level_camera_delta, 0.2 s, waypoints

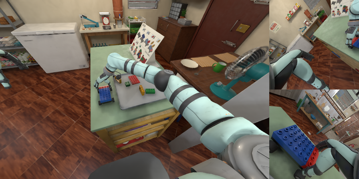R -185 442 406, 0 100 2, -95 0 -32, 57, tips 13 3 105, 18 73 105, 4 73 104. L -385 204 234, 0 100 0, 28 0 -96, 81, tips 13 10 103, 18 -89 104, 3 -89 105. Base. Head -17 41. Camera 481, 3 74 67, 100 -4 0

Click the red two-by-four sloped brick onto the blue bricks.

R501503501500500499486t501520498i500488499m500493500 L499500502500500500500 B500500500
